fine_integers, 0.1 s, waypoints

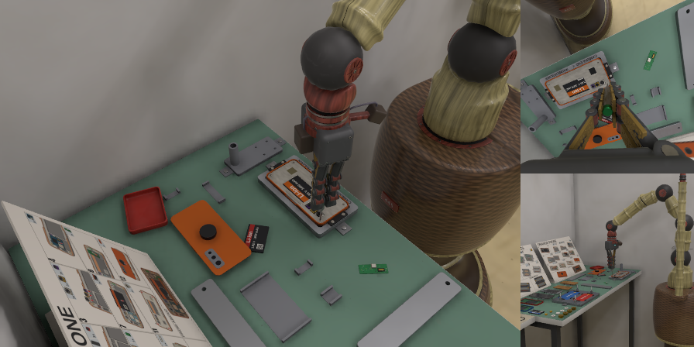R 494 87 941, -1 0 -100, 24 97 0, 10. Base. Camera 843 512 1567, -33 -61 -72, -86 51 -4
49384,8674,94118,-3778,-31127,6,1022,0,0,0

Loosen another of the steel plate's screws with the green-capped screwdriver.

49436,8588,93862,958,-31332,18,3,45,-100,-1
